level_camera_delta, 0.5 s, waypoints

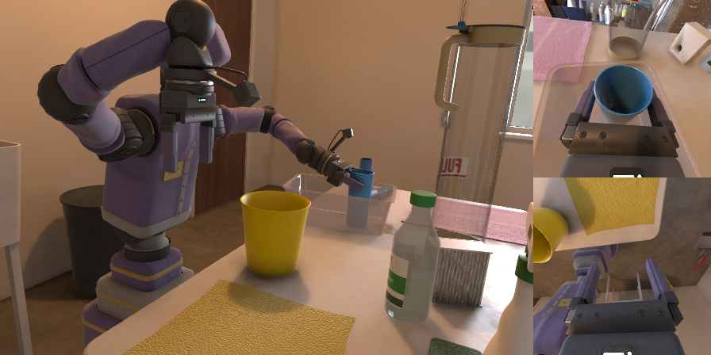R -102 118 574, 0 100 0, -46 0 -89, 68. L 263 256 1048, 80 32 -51, -53 0 -85, 68. Camera 1126, 1 24 97, 100 -5 0

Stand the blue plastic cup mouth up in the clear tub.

R500500500500500500500 L447455534500500500500
